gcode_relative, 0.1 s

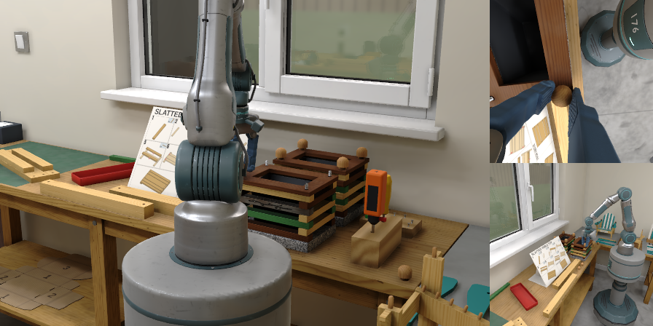R 426 40 187, 0 0 -100, -73 68 0, 29. Base. Camera -1130 -325 647, 94 21 -27, 22 -98 0

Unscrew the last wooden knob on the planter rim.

G91 G1 X-1.1 Y-3.0 Z0.0 A0.2 B-0.1 C12.2 S19.5
